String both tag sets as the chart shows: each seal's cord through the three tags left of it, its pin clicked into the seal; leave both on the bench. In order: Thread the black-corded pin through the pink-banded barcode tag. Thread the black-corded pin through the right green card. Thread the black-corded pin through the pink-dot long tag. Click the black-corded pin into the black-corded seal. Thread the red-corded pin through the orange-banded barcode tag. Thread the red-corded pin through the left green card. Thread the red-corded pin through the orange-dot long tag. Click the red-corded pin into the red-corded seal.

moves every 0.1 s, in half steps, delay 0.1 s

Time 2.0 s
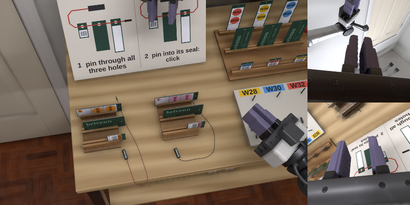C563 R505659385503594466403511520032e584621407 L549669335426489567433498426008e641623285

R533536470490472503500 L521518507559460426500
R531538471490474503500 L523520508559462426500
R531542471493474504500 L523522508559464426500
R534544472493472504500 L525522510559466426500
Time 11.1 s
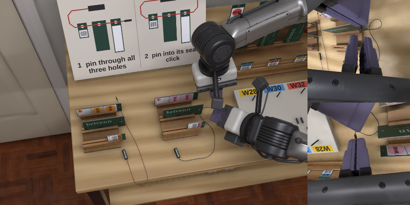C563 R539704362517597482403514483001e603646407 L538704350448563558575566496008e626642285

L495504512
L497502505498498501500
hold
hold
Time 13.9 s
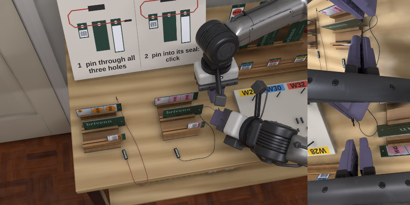C563 R539707363511597478402507482007e605647409 L538705347448562559576565498002e626642283

R493544475491500511500 L493520475512494482500
R478530481 L489524482514494482500
R463512487 L489524484514496482500
R454502490 L484526488512496484500
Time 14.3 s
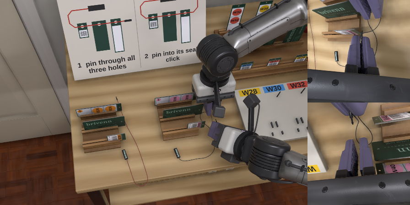C563 R536715358505596473402500482007e603646408 L536710342454563562583555507002e620641276

R457500493e452500505 L483528490509496487500
R470500496e461502515 L484528496506498490500
R485500500e476502517 L484524500
R503500495 L486520502
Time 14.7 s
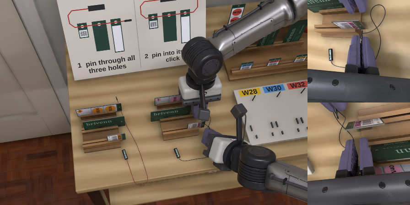C563 R528715356505596473402500482007e594646408 L533715340458563565588547511002e611641274

R514502490 L490514503
R515502488 L496508501
R509502489
R505502495
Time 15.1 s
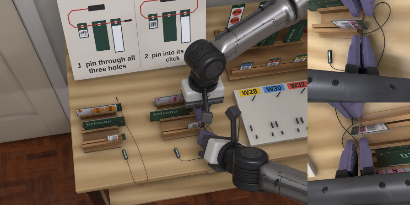C563 R531715355505596473402500482007e594646408 L531718340458563565588547511002e608642275

R501502498
hold
hold
L499502504
R499500498 L498502509
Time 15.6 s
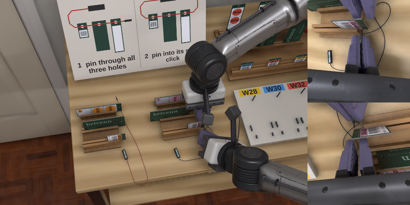C563 R531716354505596473402500482007e595646408 L531718340458563565588547511002e608642275

L496502509
L498500507
R499500498 L498500509
L499500513
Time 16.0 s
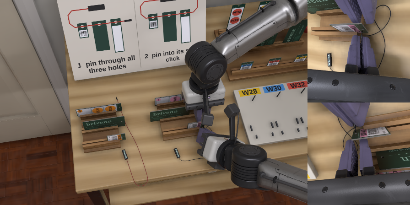C563 R531716354505596473402500482007e594646407 L531718342458563565588547511002e607642277

R499502498 L497500511
L495498505
L499498502
R499500498 L503500503
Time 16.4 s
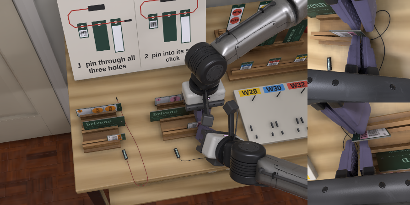C563 R531716353505596473402500482007e594646407 L530718344458563565588547511002e607643278

R501500498500502500500 L503502503
L499502502
L501502502
R498500501 L503502503
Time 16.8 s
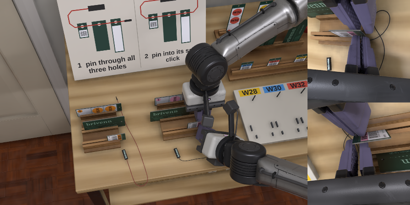C563 R531716353505596473401500483007e594646407 L530718344458563565588547511002e607643278

L501502502
L499502502
hold
L499500502
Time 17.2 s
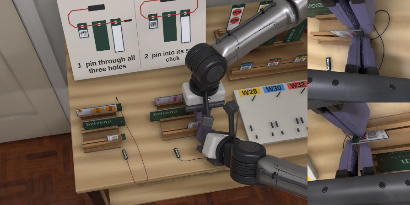C563 R531716353505596473401500483007e594646407 L530718344458563565588547511002e607643278

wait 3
R501500502500500500492
hold
R501502502
hold
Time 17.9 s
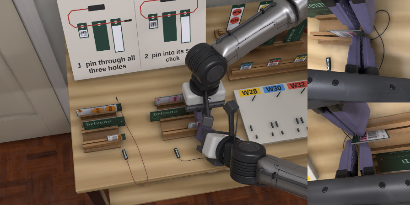C563 R531716353505596473401500483007e594646407 L530718344458564565588547511002e607643278

hold
hold
hold
L499500502
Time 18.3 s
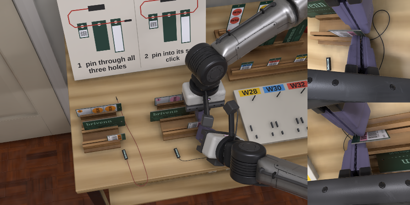C563 R531716353505596473401500483001e594646407 L530718344458564565588547511002e607643278

hold
hold
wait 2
R500500500 L500500500
hold
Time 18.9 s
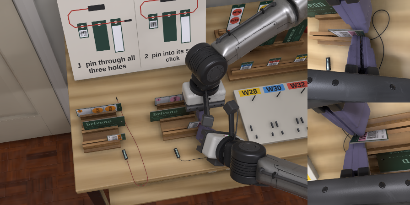C563 R531716353505596473401500483000e594646407 L530718344458564565588547511002e607643278

hold
hold
hold
R500500500500500500514
R500500500500500500509
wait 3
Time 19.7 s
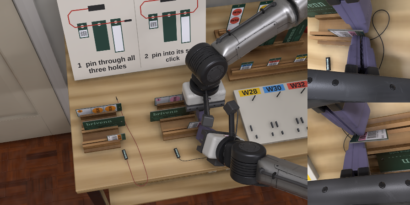C563 R531716353505596473401500483001e594646407 L530718344458563565588547511002e607643278

hold
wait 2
R500502500 L498498501
hold
hold
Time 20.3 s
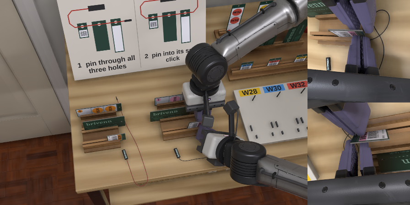C563 R531716353505596473401500483008e594646407 L530718344458563565588547511002e607643278

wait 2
R500500500500500500492
R500502500
hold
L501500502
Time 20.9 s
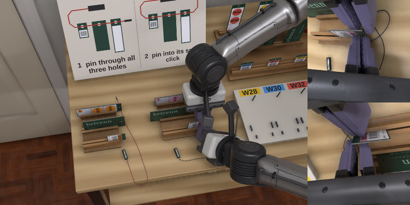C563 R531717353505596473401500483008e594646407 L530718344458563565588547511002e607643278

R498500501
R500500500
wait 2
L501500502500500500514
L501500502500500500507
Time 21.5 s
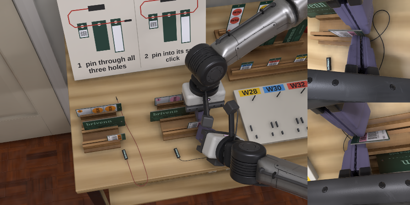C563 R531716353505596473401500483001e594646407 L530718344458563565588547511002e607643278

hold
hold
L498500501
R499502504 L498498499
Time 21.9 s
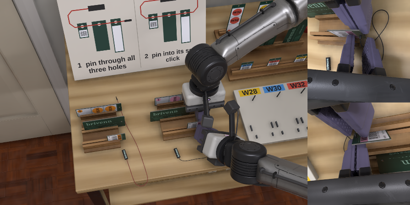C563 R531716353505596473401500483001e594646407 L531718344458564565588547511016e607643278

R498502509 L501500496
R499502511 L500498494
R499500511 L502498493
R497500513 L502496493
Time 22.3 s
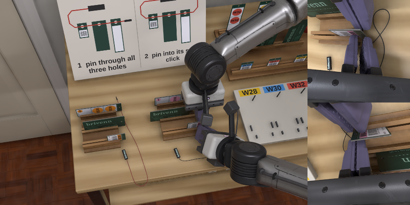C563 R531717354505596473401500483001e594646408 L530718343458563565588547511009e608643277

R496500516 L503494495
R496496522 L509484494
R496488524 L517474493498500499500
R502480524 L522464498
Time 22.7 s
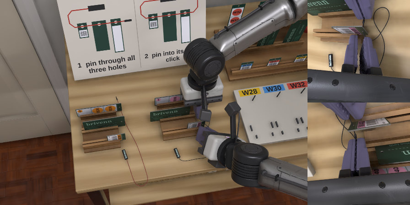C563 R530716357505596473401500483001e595647409 L531716342458563565588547511009e609642276

R506474523 L520458505
R510470520 L518460512498500501500
R510470522 L515468517
R509472535 L510476522
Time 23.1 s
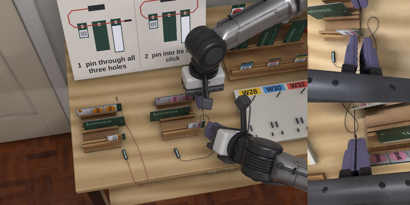C563 R531711362505596473401500483001e598647413 L535708343458565564588547510009e617641275

R508474537 L504486524498500501500
R510480514 L499494525
R511484489 L496498524
R511490472 L494500522498500499500
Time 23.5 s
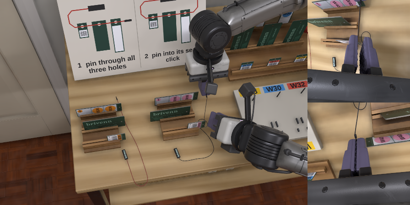C563 R533706367505596473401500483001e603648416 L537705348458566563588547510009e620642281

R510494475 L493500521
L495500514
hold
hold
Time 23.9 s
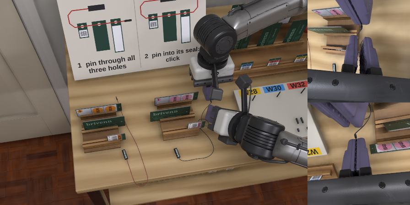C563 R535704363505596473401500483001e604647414 L535705351458566562588547509009e620643284

R500500500
hold
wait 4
L498502507498500501500
L495504514496500499500
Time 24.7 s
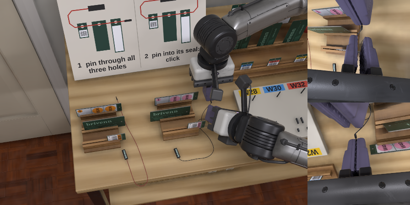C563 R535704363505596473401500483001e604647414 L535705351458567562588547509009e620643284

L494504516494500500500
L495504512
hold
L501502502
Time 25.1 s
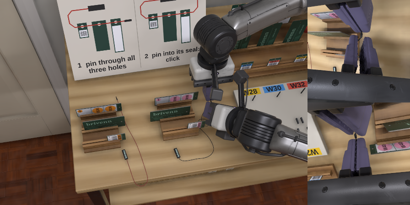C563 R535704363505596473401500483001e604647414 L534706354459569560588547507009e620644288

L501500502
hold
L500500500500500500492
hold
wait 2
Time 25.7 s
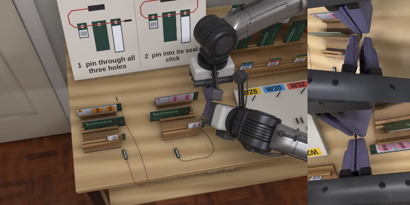C563 R535704363505596473401500483001e604647414 L535706354458569560588547507009e620644288

hold
hold
hold
hold
hold
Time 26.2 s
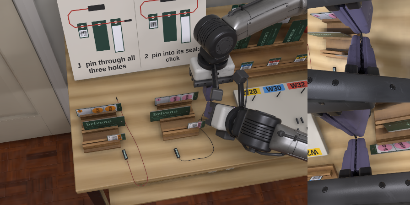C563 R535705363505596473401500483001e604647414 L534706354458569560588547508002e620644288

hold
R500500500500500500514
R500500500500500500508
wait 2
R498498507498500499500 L499500498
R496496516494500500500e497502519
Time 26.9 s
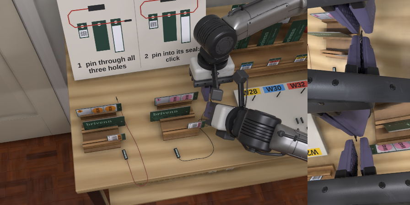C563 R535705363505596473401500483007e604647414 L535706354458569560588547507002e620644288

R478494518489500499500 L503502495501500496500
R452492513489500499500 L507506496506500490500
R424490496489500499500 L510514491506498486500
R407492478489500499500 L511522493508498483500
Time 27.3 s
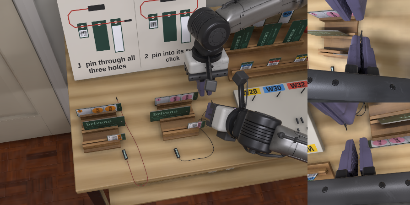C563 R528703366506594466401500483007e596648416 L536707353461569561590543509002e619644287

R400496467489500497500 L513528494510498483500
R397500458489500497500 L511530493510498483500
R396504452492500500500 L506528492508498483500
R399508451496500501500e381462472 L502528493508498483500
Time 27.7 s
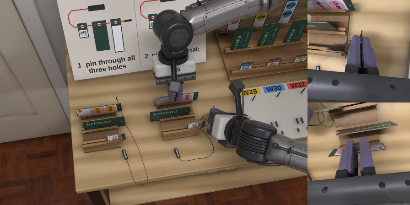C563 R510703360508591460402501483007e580645410 L538712352468569565594532512002e616644285

R415518461e388458483 L501522496506498486500
R437532476e408458484
R467542486 L502502501501500498500
R493542496
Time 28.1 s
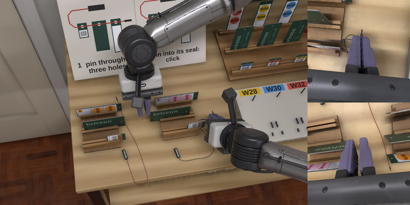C563 R492707352508591458402500482007e558637405 L538716351473569567596523515002e613645285

R515532502
R535518507
R553508511
R561502510
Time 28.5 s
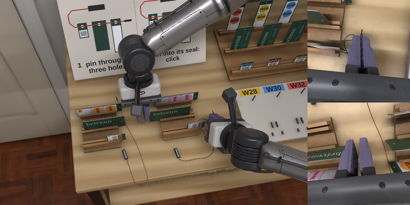C563 R494713351507591458402500483007e557636404 L538716351473569567596523515002e613645285

R559500511
R550500509
R537502506
R521502502
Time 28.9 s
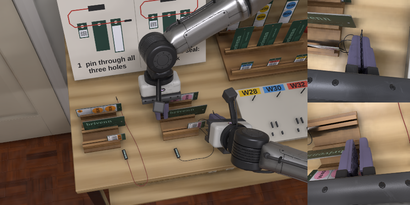C563 R506713354507591458401500483007e570642408 L538716351474569567596523515002e613645285

R507490504
R496472509
R501456518
R522448527
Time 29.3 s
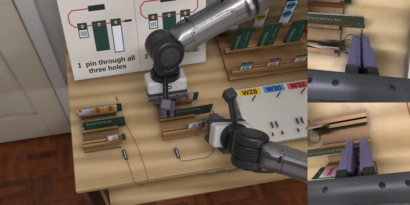C563 R508711355507591458402500483007e574644410 L538716351473569567596523515002e613645285

R553454533496500499500
R580472536489500497500 L501504502
R596492534482500496500e596514548 L499506502
R603506528480498495500 L497506503
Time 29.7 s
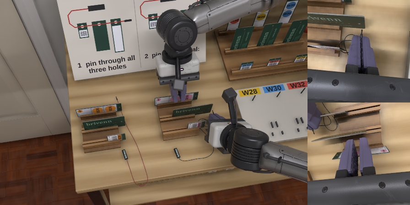C563 R517702361508589455401500483007e587647416 L538716351473569567596523515002e613645285

R590524519480498495500 L496504501
R564544507480500495500 L496506501
R535558501481500497500 L494506502
R512562497481500497500 L494504502
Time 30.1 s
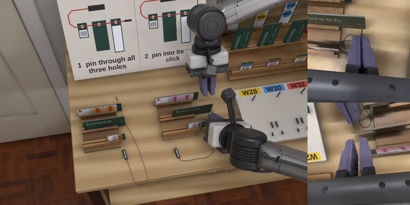C563 R535706365510582444402500482007e603648423 L538717352473569567596523515002e612645286

R496552495481500497500
R492536492481500497500 L499502498
R492520494485500498500
hold
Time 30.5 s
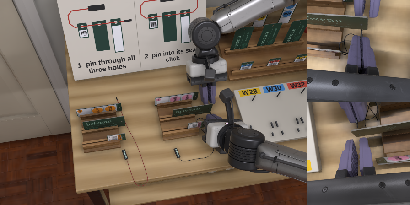C563 R536717364512572431402500482007e598648422 L537718352473569567596523515002e611645286

hold
R500500500
hold
hold
hold
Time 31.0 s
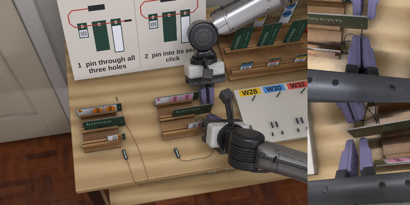C563 R536718364512571430402500482007e598648422 L537718352473569567596523515002e611645286

hold
hold
hold
hold
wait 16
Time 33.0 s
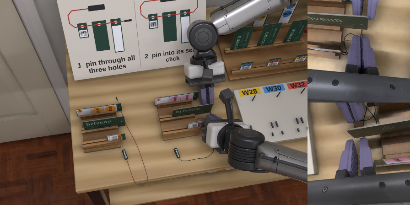C563 R536718364512571430402500482007e598648422 L537718352473569567596523515002e611645286

hold
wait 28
L497500505
L496500509
R499500498 L497500511
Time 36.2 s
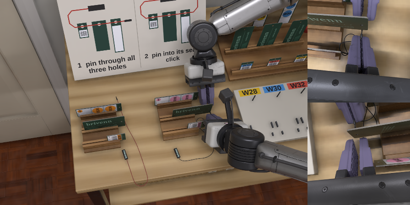C563 R536718364512571430402500482007e598648422 L536718352473569567596523515002e611645287

L498502509
L498502509
L497500511
R498502501 L497498511
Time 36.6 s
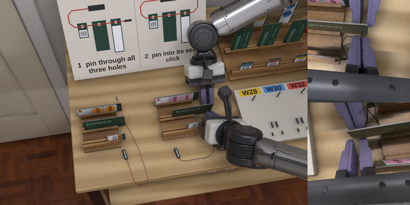C563 R536718364512571430402500482007e598648422 L536718354473569567596523515002e610646288

R498502499 L496500507
L499500502
R499500498 L503500503
L502502501
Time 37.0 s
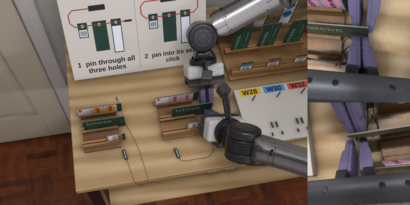C563 R535718363512571430402500482007e597648422 L535718356473569567596523515002e610646289

L498502499
L498500501
R499500498 L502500501
L502502501
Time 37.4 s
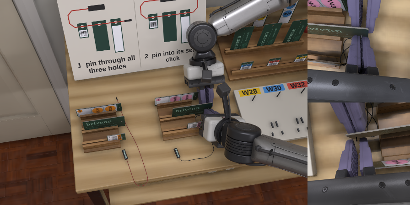C563 R535718363512571430402500482007e597648422 L535718356473569567596523515002e610646290

L498502501
hold
L500500500
hold
hold
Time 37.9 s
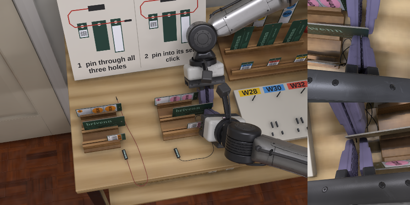C563 R535718363512571430402500482007e597648421 L536719356473569567596523515002e609646290

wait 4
R500500500499500498492
R500502500
hold
hold
hold
